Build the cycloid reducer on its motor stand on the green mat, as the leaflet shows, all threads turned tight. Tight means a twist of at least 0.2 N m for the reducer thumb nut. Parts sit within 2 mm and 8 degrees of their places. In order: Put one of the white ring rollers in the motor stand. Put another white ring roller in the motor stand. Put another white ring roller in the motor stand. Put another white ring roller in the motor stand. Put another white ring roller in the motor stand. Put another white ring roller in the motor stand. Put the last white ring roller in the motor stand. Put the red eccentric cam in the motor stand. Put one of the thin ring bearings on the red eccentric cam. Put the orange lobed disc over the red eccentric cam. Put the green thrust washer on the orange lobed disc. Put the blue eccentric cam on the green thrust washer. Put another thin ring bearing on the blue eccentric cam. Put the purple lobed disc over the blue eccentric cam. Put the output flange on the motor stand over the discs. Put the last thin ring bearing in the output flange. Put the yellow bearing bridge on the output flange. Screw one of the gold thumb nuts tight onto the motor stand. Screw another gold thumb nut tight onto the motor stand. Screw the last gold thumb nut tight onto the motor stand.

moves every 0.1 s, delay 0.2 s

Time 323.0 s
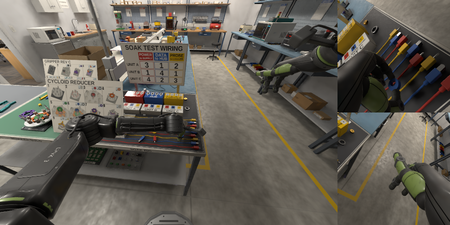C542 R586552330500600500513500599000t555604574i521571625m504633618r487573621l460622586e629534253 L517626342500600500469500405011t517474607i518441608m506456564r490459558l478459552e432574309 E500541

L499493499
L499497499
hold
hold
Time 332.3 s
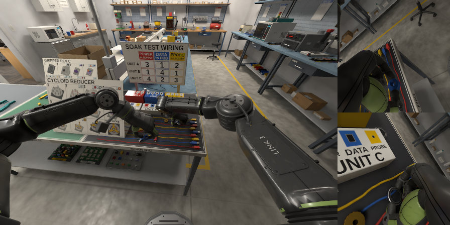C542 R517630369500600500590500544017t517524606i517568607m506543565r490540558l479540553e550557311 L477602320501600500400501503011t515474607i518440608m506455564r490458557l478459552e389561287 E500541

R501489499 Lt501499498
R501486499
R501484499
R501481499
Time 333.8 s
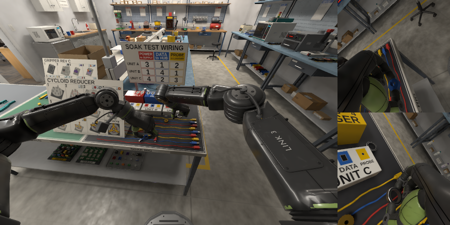C542 R517615369500600500590500544017t517524606i517568607m506544564r490542557l478541552e552549311 L477602320501600500400501503012t516474606i518441608m506455564r490458557l478459552e389561287 E500541

R501494499
R501492498
R503487494500497500500e507489499
R506484489500493500500e516483498
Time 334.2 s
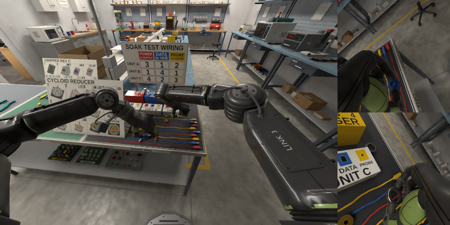C542 R517614369500600500590500544017t517524606i517568607m506544564r490542557l478541552e553549311 L477602320501600500400501503012t516474606i518441608m506455564r490458557l478459552e389561287 E500541

R510483483500489500500
R512485478500485501500
R513484476500483501500
R513485475500483500500
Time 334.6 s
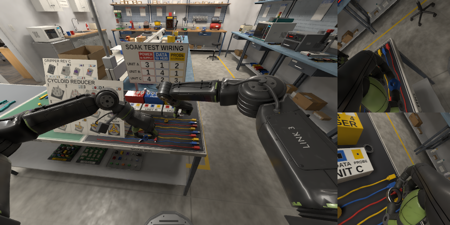C542 R520608364501600500583500555017t517524606i517568607m506544564r490542557l478541552e560543310 L477603320501600500400501503012t516474606i518441608m506455564r490458557l478459552e389561287 E500541

R513486475500483500500
R513487475499483500500
R513487476499484500500e530487487
R513487475500483500500e530487485
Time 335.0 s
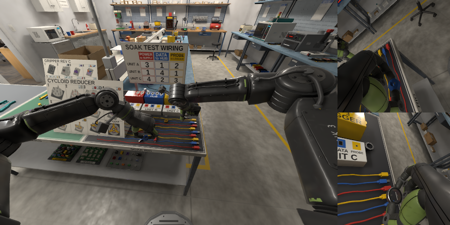C542 R525602353500600501566499575017t517524606i517568607m506544564r490542557l478541552e575536307 L477603320501600500400501503012t516474606i518441608m506455564r490458557l478459552e389561287 E500541

R513487475500483500500
R513487475499483500500
R513486475500483500500
R513486475500483500500
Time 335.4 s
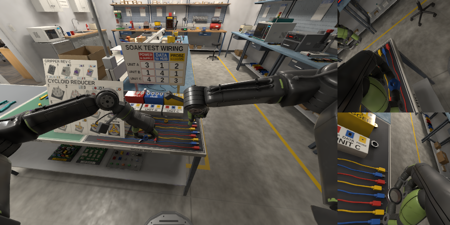C542 R530598343500600500544499590017t517524606i517568607m506544564r490542557l478541552e589531300 L477603320501600500400501503012t516474606i518441608m506455564r490458557l478459552e389561287 E500541

R512487475499483500500
R512487476499484500500
R512487476500484501500
R511488477500485501500e526501473
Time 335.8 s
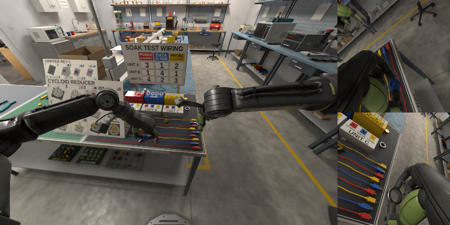C542 R535592332501600500520500598017t517524606i517568607m506544564r490542557l478541552e603530291 L477603320501600500400501503012t516474606i518441608m506455564r490458557l478459552e389561287 E500541

R509490482500488500500
R507492487499491500500
R504495492499495500500
hold
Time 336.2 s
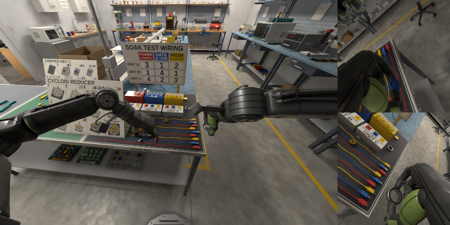C542 R540587324500600501499499600017t517524606i517568607m506544564r490542557l478541552e614530280 L477603321500600500400500503012t516474606i518441608m506455564r490458557l478459552e389561287 E500541

hold
Rt498502500i501495499
hold
hold
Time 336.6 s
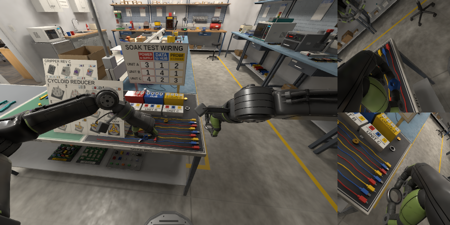C542 R541587323500600500496500600017t517524606i517568607m506544564r490542557l478541552e616530278 L477603321500600500400500503012t516474606i518441608m506455564r490458557l478459552e389561287 E500541

R499499499 Lt501498500i501505497
hold
hold
hold
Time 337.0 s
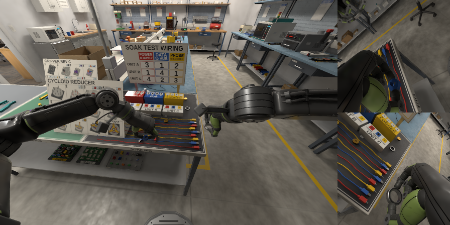C542 R540587323500600500497500600017t515524607i517568608m506544564r490542557l478541552e616530278 L477603321500600500400500503012t517474607i518441608m506455564r490458557l478459552e389561287 E500541

B500501500
B501505500
B502511501
Rt501502499 B503517501
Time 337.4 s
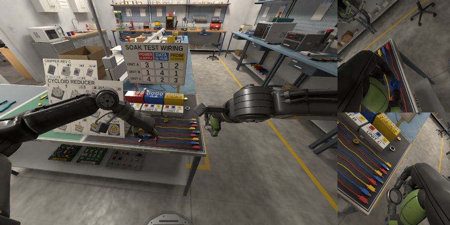C542 R540587323500600500497500600017t515524607i517568608m506544564r490542557l478541552e615530278 L477603321500600500400500503011t517474607i518441608m506455564r490458557l478459552e389561287 E500541

B504523501
B505528502
R498499499 B506533502
B506538502
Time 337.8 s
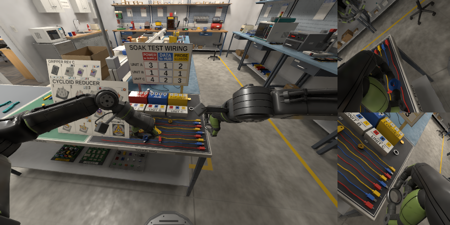C542 R540587323500600500497500600017t516524607i517568608m506544564r490542557l478541552e616530278 L477603321500600500400500503011t517474607i518441608m506455564r490458557l478459552e390561287 E500541

B507544503
B508548503
B509551503
B510555504
